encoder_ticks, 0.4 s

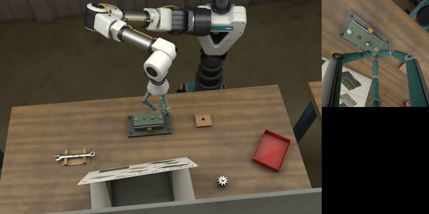R joints 149 60 -118 126 119 -91 -43, 472 -269 144, 0 0 -100, -21 98 0, 20, tips 0 -17 200, 14 8 200, -14 8 200. Torso joints 246. Base. Camera 1268 -207 1423, -53 -4 -85, -4 100 -2
3744,2734,707,3476,3406,1007,1561,20,0,-17,200,14,8,200,-14,8,200,246,0,0,2048

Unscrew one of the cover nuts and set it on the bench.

3737,2734,695,3494,3392,1028,2138,20,0,-16,200,14,9,200,-14,9,200,246,0,0,2048
